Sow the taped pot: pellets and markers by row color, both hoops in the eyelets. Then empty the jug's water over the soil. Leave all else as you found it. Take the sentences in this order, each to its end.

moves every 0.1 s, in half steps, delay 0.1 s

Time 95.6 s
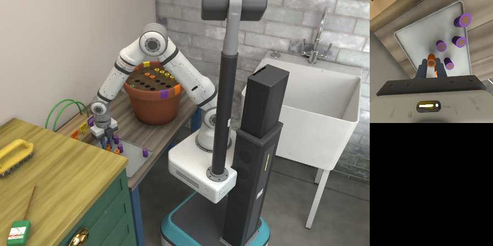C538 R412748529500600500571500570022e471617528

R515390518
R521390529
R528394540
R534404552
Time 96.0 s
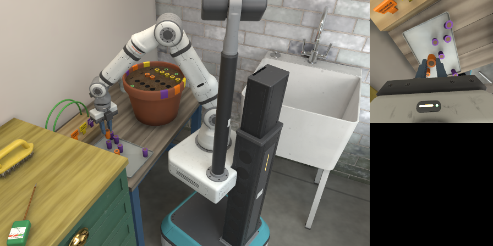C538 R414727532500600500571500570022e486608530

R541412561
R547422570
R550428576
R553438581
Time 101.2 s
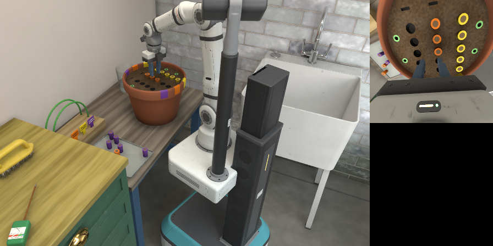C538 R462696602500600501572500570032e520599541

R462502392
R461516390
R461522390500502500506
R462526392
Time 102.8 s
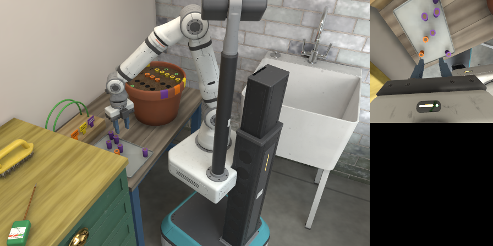C538 R432720518500600501574499567038e506600526

R477596439
R484598458
R491590477
R497566492
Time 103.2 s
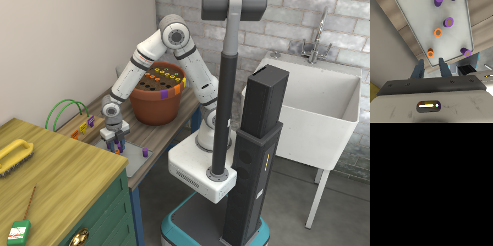C538 R429738507500600501575499567038e489607519

R500540498
R500520498
hold
R500502500
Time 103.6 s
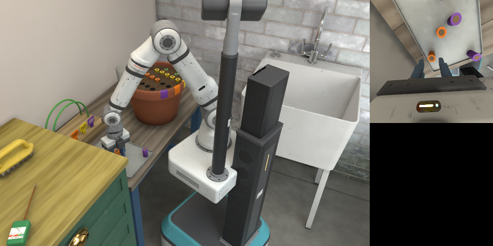C538 R428746506500600500575500567038e482611517

hold
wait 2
R500506500
R500514502
R502526502
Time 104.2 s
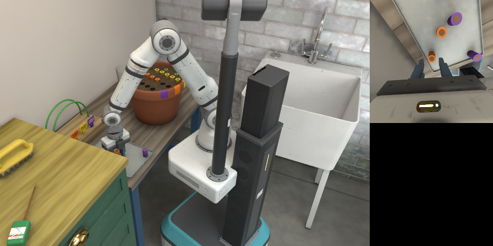C538 R428747506500600500575500567038e481611517

R502530502
R502528500
R500520500
hold
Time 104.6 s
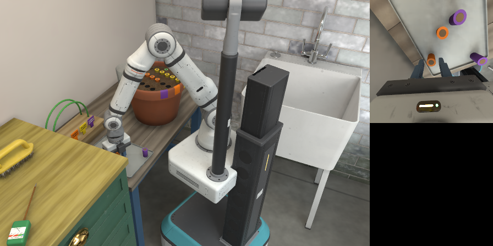C538 R429753507500600500575500567038e477614517

hold
R500500500
R500500500500500500475
hold
hold
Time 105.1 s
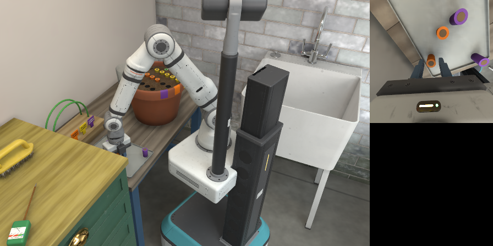C538 R429753507500600500575500567038e476615516

hold
hold
hold
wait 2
R500486500
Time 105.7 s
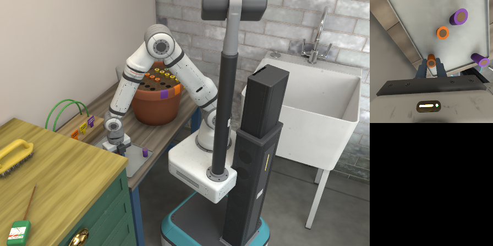C538 R429753507500600500575500567022e476615516

R500470500
R500440502
R505418505
R509398517
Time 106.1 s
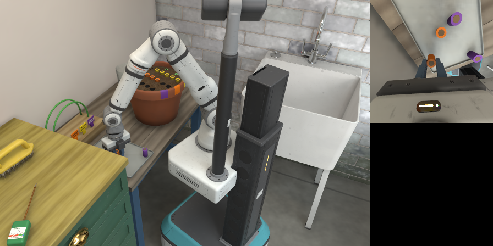C538 R429745507500600500575500567022e481612517

R515390530
R521392547
R527400559
R533412572
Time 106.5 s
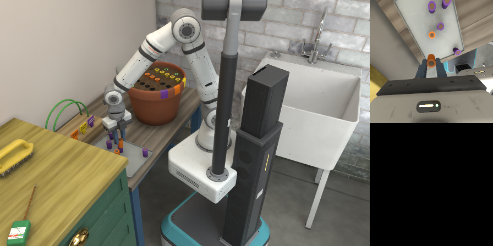C538 R432724514500600500575500567022e498603523

R536422582
R542432589
R542438595502498500500
R543446599
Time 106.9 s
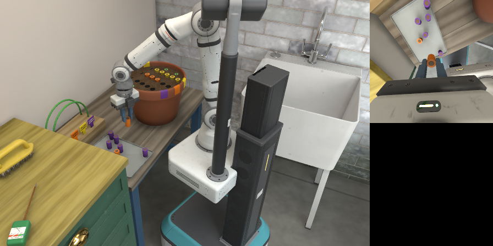C538 R439708530500600499575501567022e516598528

R546452602
R546458602
R546460604
R546460604502498498500
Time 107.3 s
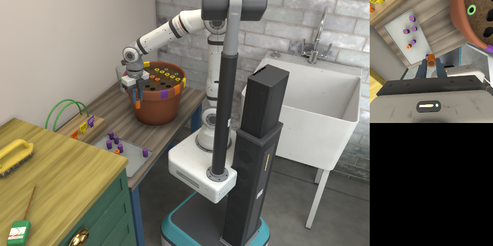C538 R448698550499600500574501567022e528597529

R546460606
R546462606
R546466606
R546470608
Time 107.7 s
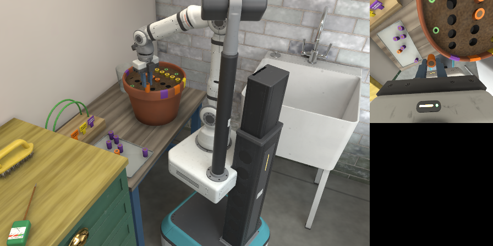C538 R458690571500600499574501568022e532597528

R547476610502498500500
R547490612
R544508609
R535538588
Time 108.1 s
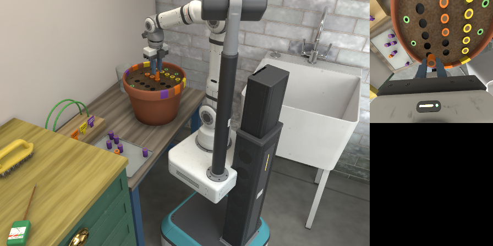C538 R467687593500600499573501568022e530597530

R526560563
R513558534
R504540514
R500520502
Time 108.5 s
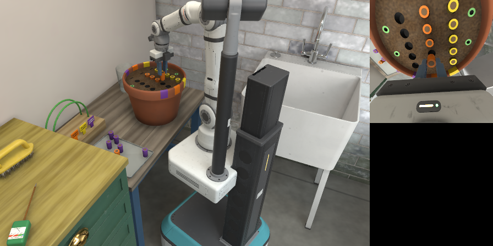C538 R472696604500600500573500568022e525598537

R500510500
hold
hold
hold
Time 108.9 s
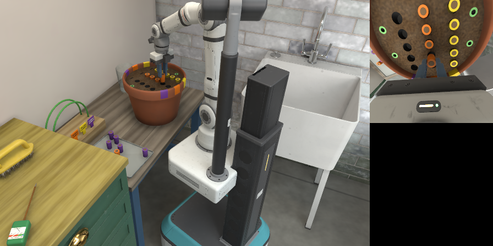C538 R472698604500600500573500568022e524598538

R500506500
R500514500
R500526500
R500534500
R500538500
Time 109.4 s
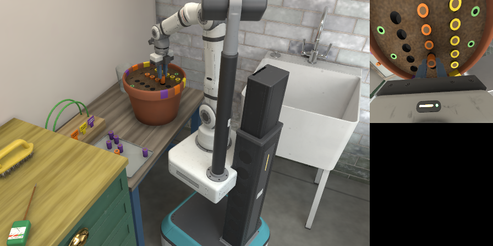C538 R472701604500600500573500568022e523598539

R500538500
R500532500
R500530500
R500532500
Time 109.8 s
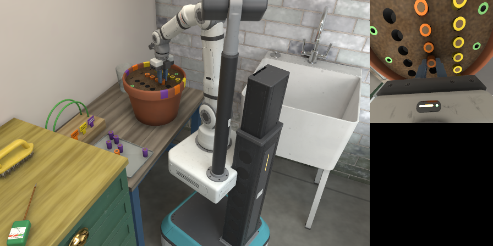C538 R472707604500600500573500568022e521598542

R500528500
R500522500
hold
hold
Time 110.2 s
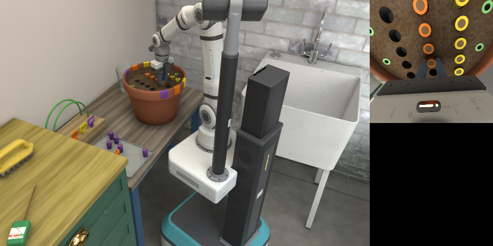C538 R472709604500600500573500568022e520599543

R500510500
R500502500500500500510
R500500500
hold
hold
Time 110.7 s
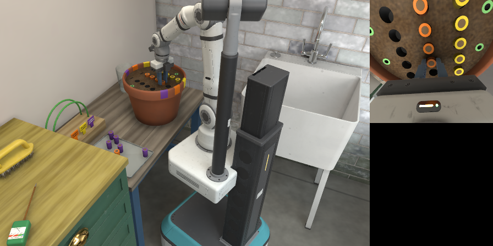C538 R472709604500600500573500568029e520599543

hold
hold
R500486500
R499472496
R489454481500502500500
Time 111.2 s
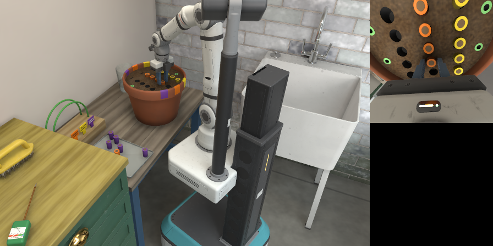C538 R472707604500600500573500568032e521599542

R478446463498506500500
R460454437500510500500
R449470415500514500500
R441488402500516500500
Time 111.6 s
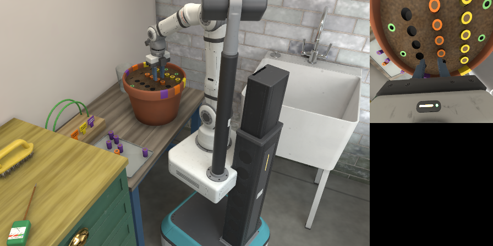C538 R466698595500600501576500565032e524598536

R441496402498516500500
R441506402498516500500
R439510402498516500506
R439512400498516500500
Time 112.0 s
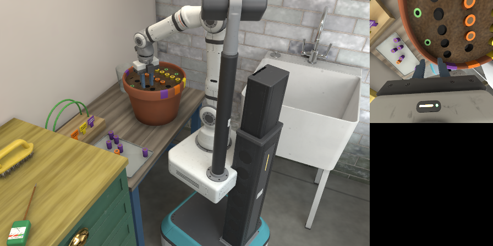C538 R454698575500600501583499556032e526597532

R439514402498516500500
R441520402498516500500
R441526404498516500500
R441534406498516502500
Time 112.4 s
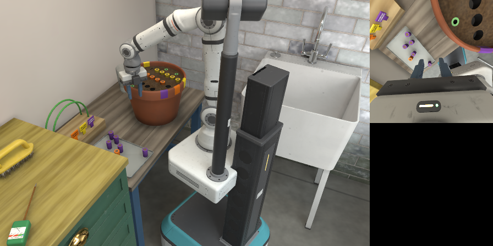C538 R442701555501600501589499546038e522597531

R442542408498516502500
R445554413498514500500
R447564419498514500500
R455580428498512500500
